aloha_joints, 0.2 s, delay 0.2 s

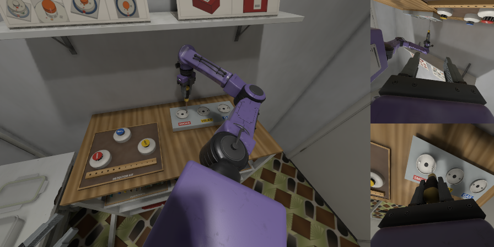R joints 106 101 88 93 -45 -131 -122, 362 -614 212, 0 0 -100, -32 -95 0, 30. L joints 79 74 76 122 14 -47 -103, 396 81 194, 0 -100 -6, 100 0 -1, 60. Torso joints 803. Base. Head -62 49. Camera 86 -69 646, 30 -58 -76, -89 -46 0
[1.384, 1.283, 1.327, 2.125, 0.244, -0.827, -1.791, 0.64, 1.852, 1.762, 1.538, 1.620, -0.787, -2.284, -2.135, 0.32, 0.803, 0.000, 0.000, 0.000, -1.091, 0.856]

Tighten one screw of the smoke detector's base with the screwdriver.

[1.378, 1.277, 1.326, 2.118, 0.246, -0.828, -1.797, 0.64, 1.760, 1.766, 1.600, 1.610, -0.793, -2.244, -1.441, 0.22, 0.806, 0.000, 0.000, 0.000, -1.090, 0.856]
